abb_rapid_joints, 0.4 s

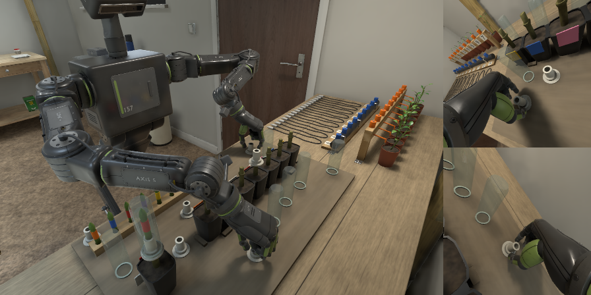R joints 81 19 -83 51 79 -52 2, 688 -104 43, 0 0 -100, 87 49 0, 18, tips 16 24 124, 15 69 126, 7 44 74, -10 40 66, -21 40 59. L joints 91 60 -104 134 45 -91 108, 412 256 42, 0 1 -100, -86 -51 -1, 24, tips 15 -20 124, 15 -74 125, 6 -44 74, -10 -40 66, -22 -40 60. Torso joints 395. Base. Camera 880 -413 520, -59 63 -51, 74 67 -3
T_ROB_R: MoveAbsJ [81.5,19.4,-82.6,51.3,79.5,-51.6,2.5], vmax, fine, tool0;
T_ROB_R: g_MoveTo 17.6;
T_ROB_R: Set_thumb [15.5,24.0,124.2];
T_ROB_R: Set_index [14.7,69.4,125.5];
T_ROB_R: Set_middle [6.7,43.8,73.7];
T_ROB_R: Set_ring [-10.1,39.9,65.9];
T_ROB_R: Set_little [-21.2,39.5,59.4];
T_ROB_L: MoveAbsJ [91.2,60.4,-104.3,133.9,45.1,-91.1,107.7], vmax, fine, tool0;
T_ROB_L: g_MoveTo 24.0;
T_ROB_L: Set_thumb [15.2,-19.8,124.2];
T_ROB_L: Set_index [15.1,-74.0,125.4];
T_ROB_L: Set_middle [6.2,-43.6,74.1];
T_ROB_L: Set_ring [-9.9,-40.2,65.9];
T_ROB_L: Set_little [-21.5,-39.5,59.5];
Set_torso [395.3];
Set_base [0.0,0.0,0.0];

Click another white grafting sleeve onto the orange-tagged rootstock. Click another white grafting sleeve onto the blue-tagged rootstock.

T_ROB_R: MoveAbsJ [80.8,19.2,-82.6,50.9,79.1,-50.9,2.4], vmax, fine, tool0;
T_ROB_R: g_MoveTo 17.5;
T_ROB_R: Set_thumb [15.3,23.6,124.2];
T_ROB_R: Set_index [14.6,68.4,125.5];
T_ROB_R: Set_middle [6.6,43.7,73.2];
T_ROB_R: Set_ring [-10.2,39.8,65.8];
T_ROB_R: Set_little [-20.9,39.6,59.5];
T_ROB_L: MoveAbsJ [90.6,60.3,-104.6,133.7,44.4,-90.8,107.9], vmax, fine, tool0;
T_ROB_L: g_MoveTo 24.2;
T_ROB_L: Set_thumb [15.2,-20.3,124.2];
T_ROB_L: Set_index [14.9,-74.1,125.4];
T_ROB_L: Set_middle [6.2,-43.9,74.7];
T_ROB_L: Set_ring [-10.0,-39.6,66.1];
T_ROB_L: Set_little [-21.3,-39.5,59.6];
